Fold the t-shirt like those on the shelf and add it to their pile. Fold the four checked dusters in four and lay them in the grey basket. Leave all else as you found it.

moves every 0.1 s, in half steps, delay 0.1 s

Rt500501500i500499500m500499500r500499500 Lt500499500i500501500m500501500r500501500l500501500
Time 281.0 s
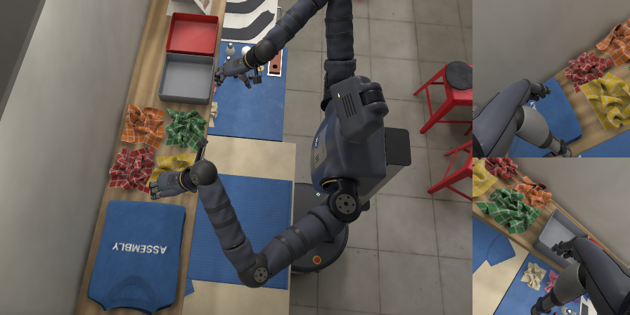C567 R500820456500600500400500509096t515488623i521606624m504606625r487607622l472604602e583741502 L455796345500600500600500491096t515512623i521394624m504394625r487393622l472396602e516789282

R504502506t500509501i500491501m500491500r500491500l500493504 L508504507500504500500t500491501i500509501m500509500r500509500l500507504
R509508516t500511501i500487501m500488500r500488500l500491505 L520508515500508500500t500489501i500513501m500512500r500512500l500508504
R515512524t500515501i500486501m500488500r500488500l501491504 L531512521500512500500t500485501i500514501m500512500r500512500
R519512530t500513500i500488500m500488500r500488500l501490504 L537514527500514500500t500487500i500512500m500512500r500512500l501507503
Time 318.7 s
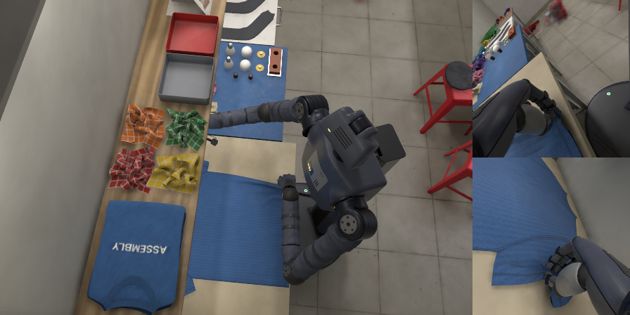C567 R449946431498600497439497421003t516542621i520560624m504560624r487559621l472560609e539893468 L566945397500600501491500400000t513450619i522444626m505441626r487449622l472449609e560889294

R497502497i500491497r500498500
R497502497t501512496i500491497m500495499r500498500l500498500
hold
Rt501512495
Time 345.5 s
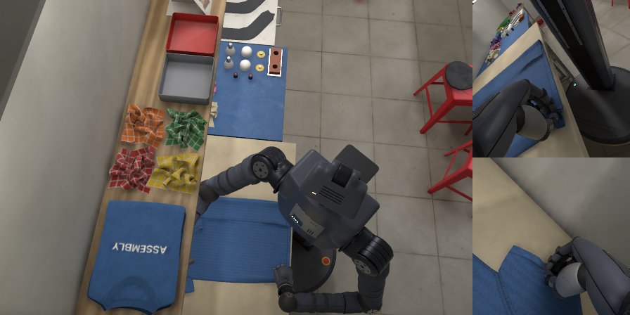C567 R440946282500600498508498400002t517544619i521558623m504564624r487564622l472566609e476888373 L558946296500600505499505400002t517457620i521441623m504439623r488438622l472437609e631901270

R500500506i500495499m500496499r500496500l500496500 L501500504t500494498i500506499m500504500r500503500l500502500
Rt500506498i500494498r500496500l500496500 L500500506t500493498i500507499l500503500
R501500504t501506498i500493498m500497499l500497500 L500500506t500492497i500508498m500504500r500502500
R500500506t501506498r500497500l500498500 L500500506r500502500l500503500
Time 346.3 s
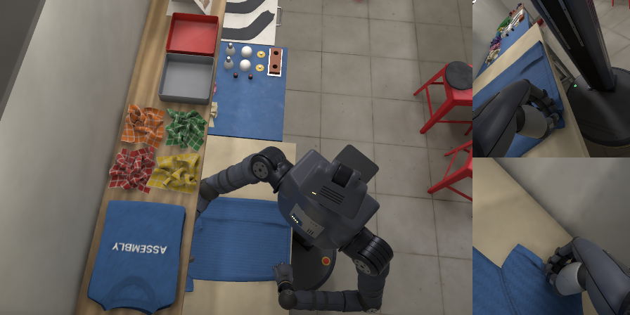C567 R440946285500600498508498400000t516546620i521556624m504557623r487556622l472558609e476888376 L558945299500600505499505400000t517457621i521441625m504443624r488445622l472442609e631902271

Rt501508497i500491497m500498500r500498500l500498500 Lt501489496i500510497r500501500l500501500
Rm500497500r500498500l500498500
Rt501507497i500492497 Lt501488496m501504499r500501500l500501500
Rt502507497r500498500 Li499511496m501505498r500501500l501502500
Rt502508497i499491497m500498499l500499500 Lr500501500
R500500500 Lt500487495m500506498r500502500
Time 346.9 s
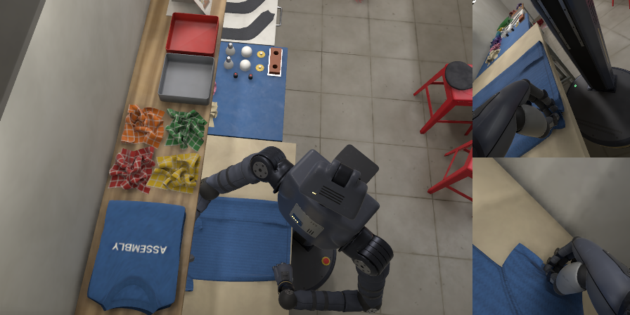C567 R440946285500600498508498400000t515548620i521555624m504555624r487553622l472555609e476888376 L558945299500600505499505400000t517456622i521441625m504443625r488446622l472445609e631902271

R500492500
R499486502i499490496m500497499r500499500l501499500
R499482502 Li500512496l500501500
R500484500
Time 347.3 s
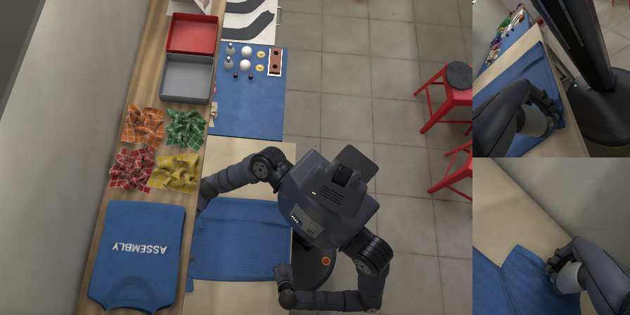C567 R440944285500600498508498400000t515549620i521555625m504555624r487552622l472554609e476888376 L558945299500600505499505400000t517456622i520441625m504444625r488448622l473446609e631902271

R501490498t502508496r500499500l500499500
hold
R500498500 Lt500486494m500506497
Rt503508497
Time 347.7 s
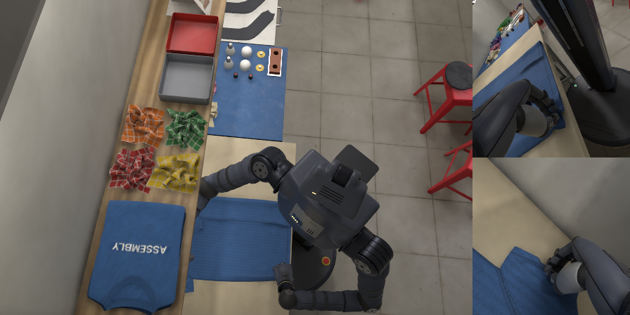C567 R440942285500600498508498400000t514549620i521555625m504554624r487551622l473553609e476887377 L558945299500600505499505400000t517456622i521441625m504444625r488448622l473446609e631902271

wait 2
Ri499490496m501497499 Lr500501500
R500498500 L500500500i499513495
R501490504 L500496500
R499480508t502509496i499489496 L499494502
R501476511 L501490503
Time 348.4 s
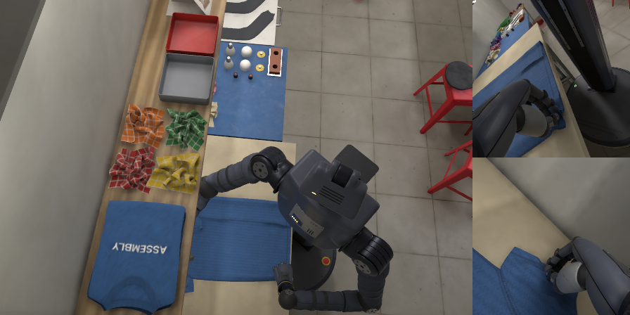C567 R440941285500600498508498400000t515549620i521555625m504554624r487551622l473553609e475887377 L558945299500600505499505400000t517456622i521441625m503444625r488449622l473446609e631902271

R502476511 L501490503
R501478509 L499492502
R500484506r500499500 L499492502
Rl500499500 L500496500
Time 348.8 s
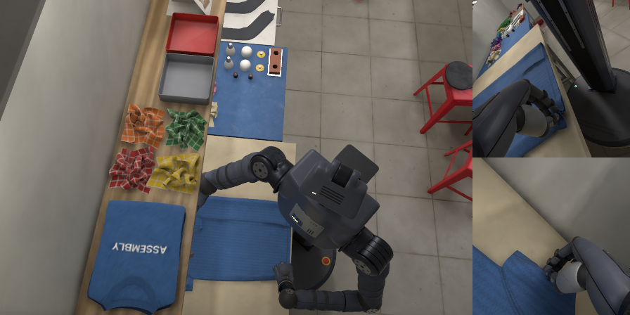C567 R440936287500600498508498400000t515549620i521555625m504554624r487551622l473553609e474886381 L558943299500600505499505400000t517456622i521441625m503444625r488449622l473446609e631901270

hold
hold
R502492507500502500500 L501496503
R502482518500504500500 L501490504
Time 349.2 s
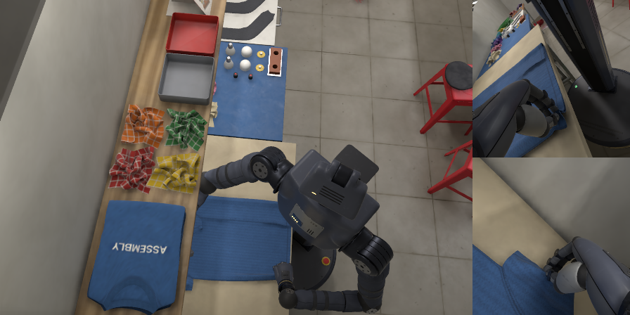C567 R440935288500600498507498400000t515549620i521555625m504554624r487550622l472552609e474886381 L558943299500600505499505400000t517456622i521441625m503444625r488449622l473446609e631901270

R502476524502504501500 L501488504
R502472526502504501500 L501486504
R502472530503504499500 L501484504
R502474532503504499500 L502482505
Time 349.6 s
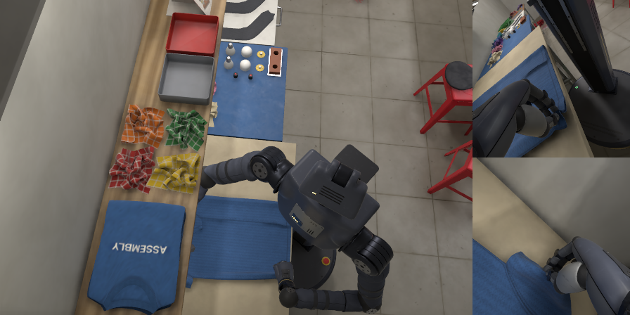C567 R441929293500600499504499400000t515549620i521555625m504554624r487550622l472552609e474885387 L558940300500600505499505400000t517456622i521441625m503444625r488449622l473446609e631901270

R502478532500506500500 L502484507
R505484535500506500500 L502484507
R504488539500506500500 L501486509
R503490541500506500500 L501488509
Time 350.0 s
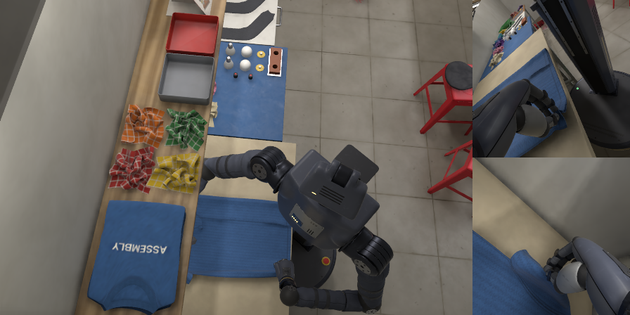C567 R441925301500600500500500400000t515549620i521555625m504554624r487550622l472552609e473883395 L558936302500600505499505400000t517456622i521441625m503444625r488449622l473446609e631901270

R504492544501506498500 L500488513
R505494548501506498500 L501488515498502499500
R505496553500508500500 L503490522
R507496555500508500500 L502490526497502501500e496506518
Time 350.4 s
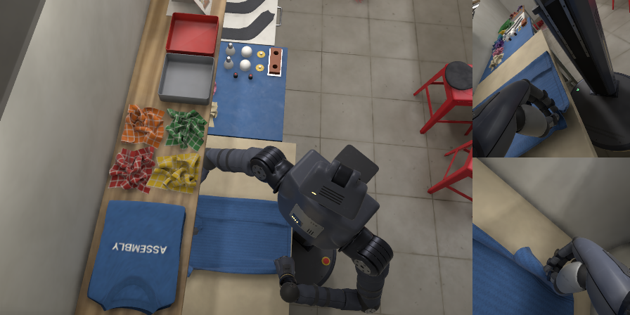C567 R442923311500600500495500400000t515549620i521555625m504554624r487550622l472552609e475880405 L558934305500600504498504400000t517456622i521441625m503444625r488449622l473446609e630902271

R505496554500508500500 L501492528496502501500
R505496553500506500500 L502492526496502501500
R504498550500506500500 L502494524496504501500
R505500548500508500500 L503498522e492500493
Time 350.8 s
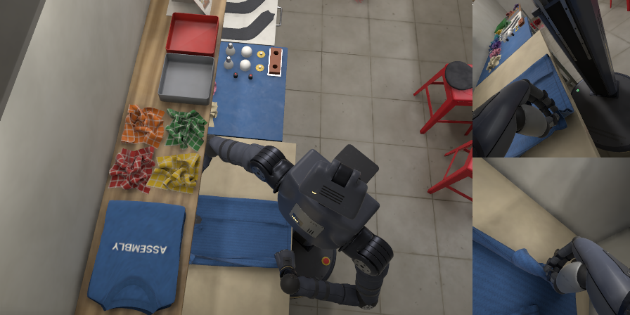C567 R443922323500600499489499401000t515549620i521554625m504554624r487550622l472552609e478875417 L559932310500600501497501400000t517456622i521441625m503444625r488449622l473446609e629903274

R505502546503508499500 L502500520496502501500e493498485
R504506544503508499500 L501502515496502501500e493498489
R504512544500510500500 L501506515498502499500e494500498
R505518548500510500500 L502510513498502499500
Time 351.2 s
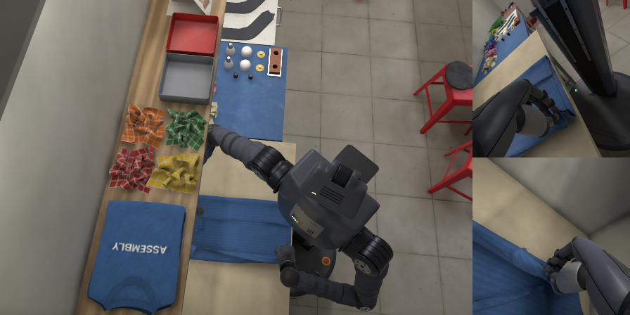C567 R444923333500600500483500401000t515549620i521554625m504554624r487550622l472552609e481869427 L559932314500600498495498400000t517456622i521441625m503444625r488449622l473446609e627903272

R505520548500510500500 L502512513496504501500
R505524546500510500500 L503512516496504501500
R504528544502510501500 L502514513496502501500
R504528544502510501500 L502514511
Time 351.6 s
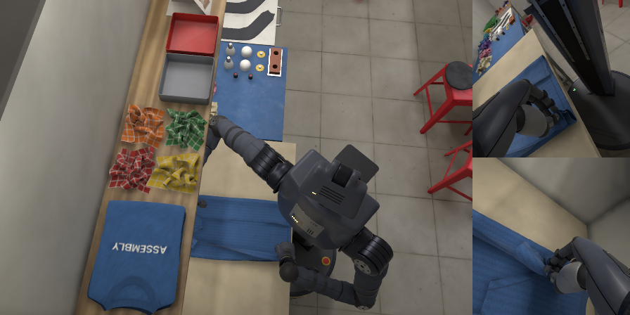C567 R446928344500600500475500403000t515549620i521554625m504554624r487550622l472552609e486865435 L559935317500600495492495400000t517456622i521441625m503444625r488449622l473446609e626904273

R503526541500510500500 L501514511497502501500
R504526537500508500500 L501514511496502501500
R504526533500508500500 L501514509
R503524528500508500500 L502512507498502499500
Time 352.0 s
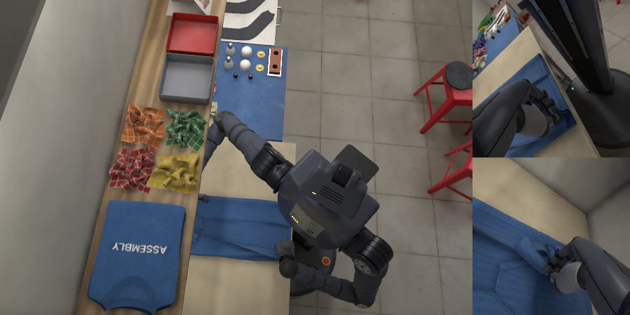C567 R446934352500600500469500405000t515549620i521554625m504554624r487550622l472552609e492865440 L560938320499600493491493401000t517456622i521441625m503444625r488449622l473446609e626904275

R502518524502506501500 L501508504
R502512520502504501500 L501506504497502501500
R501506511
L499500502500500500500
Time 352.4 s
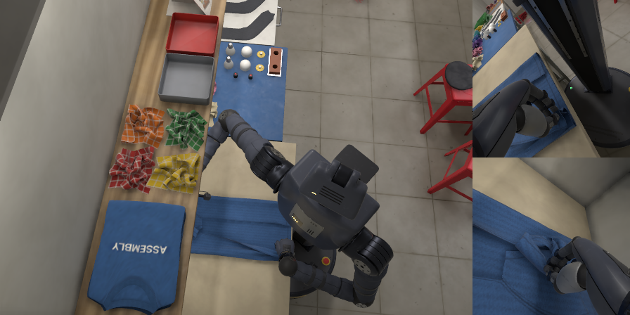C567 R447938357500600500465500406000t515549620i521554625m504554624r487550622l472552609e497865442 L560940321499600491490491401000t517456622i521441625m503444625r488449622l473446609e626904276

hold
hold
hold
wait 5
Re507508498
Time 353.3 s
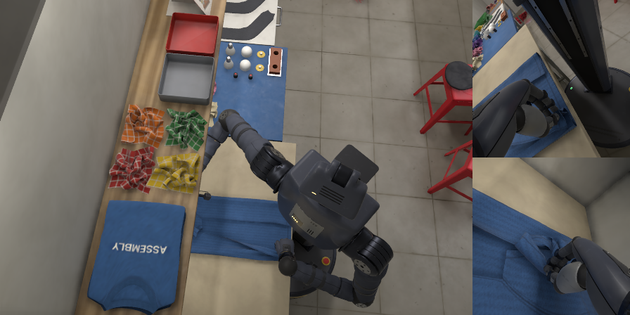C567 R447938357500600500465500406000t515549620i521554625m504554624r487550622l472552609e497865442 L560940321499600491490491401000t517456622i521441625m503444625r488449622l473446609e626904276

Re525532494
Re543554485
Re550564477
Re550564471
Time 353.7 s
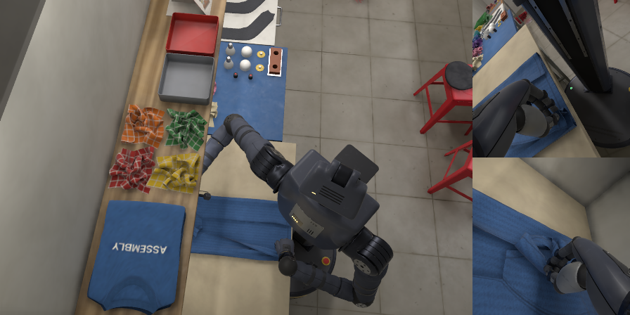C567 R447938357500600500465500406000t515549620i521554625m504554624r487550622l472552609e502872441 L560940321499600491490491401000t517456622i521441625m503444625r488449622l473446609e626904276

Re548562464
Re546560459
Re541558453
Re538554450
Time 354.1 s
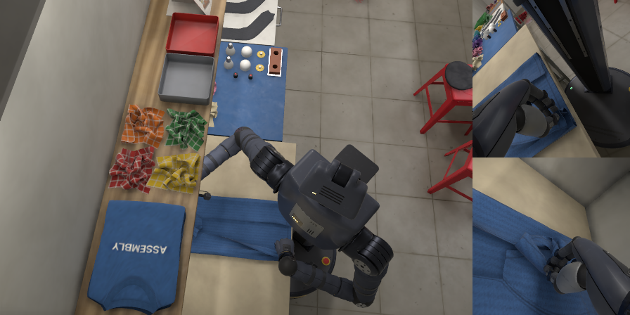C567 R447938358500600500465500406000t515549620i521554625m504554624r487550622l472552609e512885433 L560940321499600491490491401000t517456622i521441625m503444625r488449622l473446609e626904276

R500500500500500500500e525534464
hold
hold
hold
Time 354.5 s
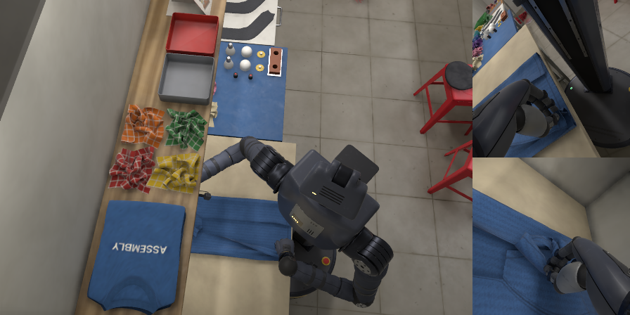C567 R447938357500600500465500406000t515549620i521554625m504554624r487550622l472552609e518893425 L560940321499600491490491401000t517456622i521441625m503444625r488449622l473446609e626904276

hold
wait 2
R501500504500502500500 L502502501
R501502509 L501502503
R502504513500502500500 L501502504
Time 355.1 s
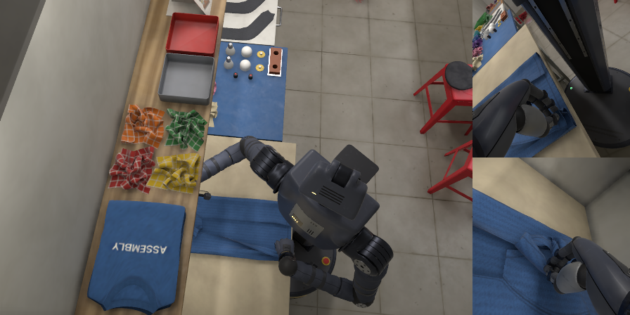C567 R447938358500600500464500407000t515549620i521554625m504554624r487550622l472552609e518893426 L560940321499600491490491401000t517456622i521441625m503444625r488449622l473446609e626904276

R501506515500504500500 L500502506
R501506517 L502502507
R501506517500504500500 L502502507
R501506517 L501502504
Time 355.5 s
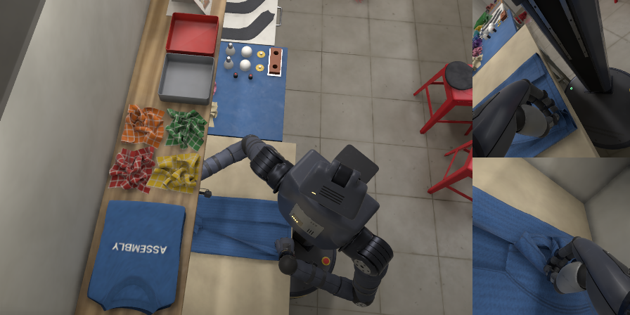C567 R447939361500600500462500408000t515549620i521554625m504554624r487550622l472552609e520892427 L560940322499600491490491401000t517456622i521441625m503444625r488449622l473446609e626905276

R501504515500502500500 L501504504
R500504513500502500500
R499504508500502500500 L501502503
L501500503
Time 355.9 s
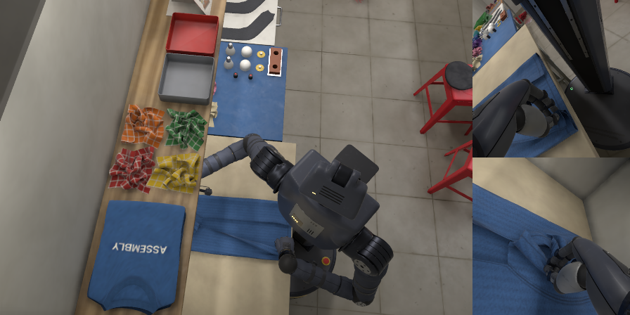C567 R447940365500600500460500408000t515549620i521554625m504554624r487550622l472552609e522892428 L560941323499600491490491401000t517456622i521441625m503444625r488449622l473446609e626905277

hold
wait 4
Rt502506498i499492497m500498499r500502500l500502501 Lt500489495i500510496m501504498r500498500l499499501
Rt501493501i500502499m500506500r500509500l499508501 Lt499502500i500501499m501496500r499491500l499492501
Rt501479504i500513500m500514501r500519500l499517501 L500500500502500501500t498516502i500491500m500488500r500483501l500488501
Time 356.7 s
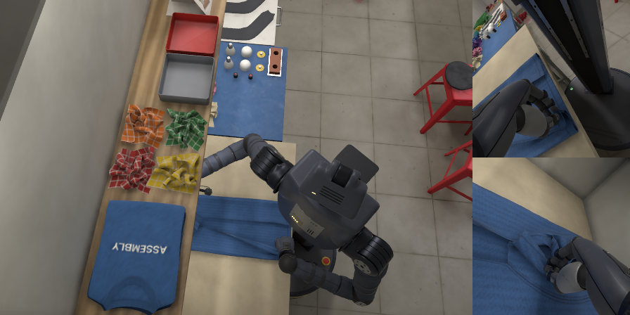C567 R447940365500600500460500408000t514548620i521555625m504554624r487551622l472553610e522892428 L560941323499600491490491401000t517457622i521441625m504444625r488448622l472446610e626905277

Rt501474504i500515500m500511501r500516500l500518500 Lt498521502i500487500m500485500r500481500l500486500
Ri500514501m500512501r501509499 Lt499520502r500488499l499488499
Rr500507500l501507499 L501500498503500499500t500510501r500494499l500491499
hold
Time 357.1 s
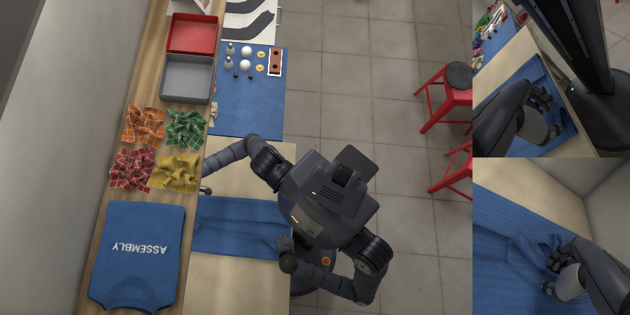C567 R447940365500600500460500408030t515524624i521570625m504568625r488567621l472572610e522892428 L560941323499600492490492401033t515477624i521429625m504429625r487429622l472430609e626905277

Rt500499500 Ll501497500
Rr500501500 L500500500502500501500
R502498501 L500500500504500499500
R501490498 L498494499504500499500
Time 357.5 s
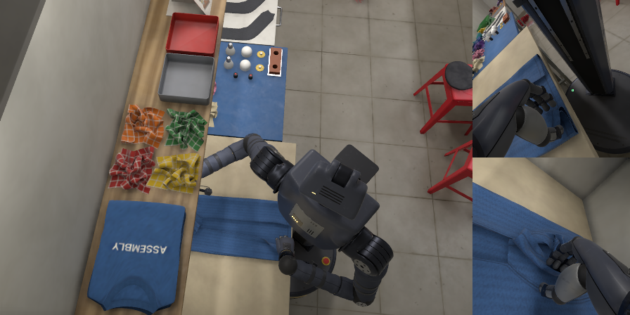C567 R447940365500600500460500408034t515522624i521571625m504571625r487572622l472574609e522892428 L560941323499600494490494401035t515478625i521428625m504428625r487428621l472426609e627905277

R500482494500498500500 L499488497504500499500
R499472489500496500500 L498480495506500500500
R500466487500496500500 L498476495509500499500
R499466483500494500500 L498474493511500499500
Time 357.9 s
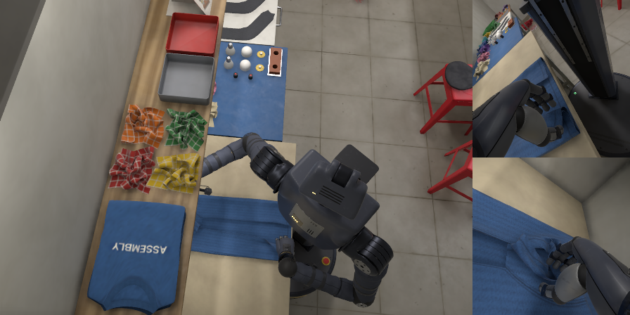C567 R447935363500600500462500408034t515522624i521571625m504571625r487572622l472574609e521891429 L560938323500600499490499401035t515478625i521428625m504428625r487428622l472426609e626904276

R500474481500494500500 L496474492511500499500
R501484473501492498500 L496478492511500499500e497500501
R501492466503490499500 L496486492511500499500
R502496456504488499500 L496494492509500499500
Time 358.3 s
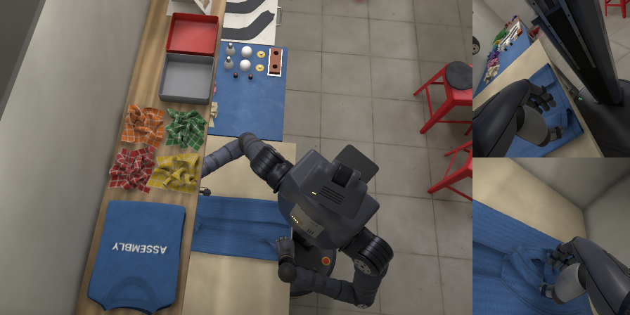C567 R447931358500600500467500406034t515522624i521571625m504571625r487572622l472574609e516890428 L559933322500600507490507401035t515478625i521428625m504428625r487428622l472426609e626904275

R502498450504488499500 L494498492509500499500
R501498448505486498500 L495500490509500499500
R503498448505486498500 L495502490509500499500
R502496456504490499500e470508469 L494500492507500498500
